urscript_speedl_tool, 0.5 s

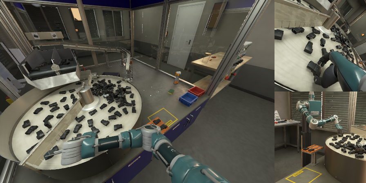R -278 579 243, 1 100 0, -22 0 97, 40, tips 15 20 124, 24 75 125, 6 75 125, -10 40 66, -22 39 60. Base. Camera 1537, 0 60 80, 100 0 0

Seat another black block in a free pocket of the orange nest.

speedl(in_tool([0.000, 0.000, 0.007, 0.00, 0.00, 0.00]), a=5)
rq_move(156)
set_thumb([0.001, 0.005, 0.001])
set_index([0.000, -0.005, 0.000])
set_middle([0.000, -0.004, 0.000])
set_ring([0.000, 0.000, 0.000])
set_little([0.000, 0.000, 0.000])
set_base([0.000, 0.000, 0.000])
